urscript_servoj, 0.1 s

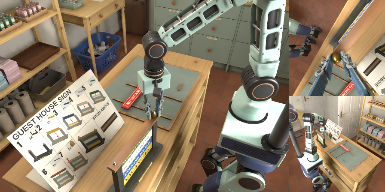R joints -24 7 11 117 -1 56 79, 348 218 215, 0 0 -100, 69 73 0, 24. Torso joints 394. Base. Camera 91 802 860, 34 -67 -66, -90 -44 -1
servoj([-0.4128, 0.1208, 0.1988, 2.0441, -0.0238, 0.9808, 1.3787])
rq_move(210)
set_torso([0.394])
set_base([0.000, 0.000, 0.0000])

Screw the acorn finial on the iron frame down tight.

servoj([-0.4289, 0.1180, 0.1810, 2.0438, -0.0197, 0.9826, 1.6072])
rq_move(229)
